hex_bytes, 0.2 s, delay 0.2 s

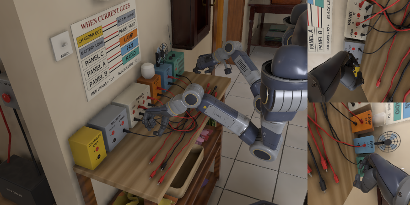R 207 675 1366, -5 80 59, -100 -4 -2, 8, tips 18 31 106, 18 64 108, 6 43 74, -10 40 66, -21 39 59. L -62 670 865, -47 81 -34, 63 4 -77, 7, tips 17 -31 106, 18 -63 107, 6 -43 74, -10 -40 66, -21 -39 59. Base. Camera 757, -4 52 85, 100 7 0

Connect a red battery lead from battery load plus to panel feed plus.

84F76989F91B83F947EB180080080080080080080080080080080080080080080080D8968F76DF83A69AEB6800800800800800800800800800800800800800800800800800800
